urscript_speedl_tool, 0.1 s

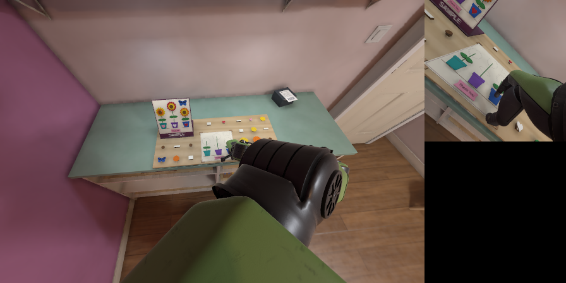R 108 725 381, 10 99 -2, -19 4 98, 26, tips 15 17 124, 14 74 125, 6 43 74, -10 40 66. Base. Head -46 57. Camera 756, 0 84 54, 100 0 0

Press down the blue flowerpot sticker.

speedl(in_tool([-0.004, -0.002, -0.041, -0.05, -0.04, -0.04]), a=5)
rq_move(158)
set_thumb([0.000, -0.064, 0.005])
set_index([0.006, 0.079, 0.001])
set_middle([0.000, 0.000, 0.000])
set_ring([0.000, 0.000, 0.000])
set_base([0.000, 0.000, 0.00])
set_head([0.00, 0.00])
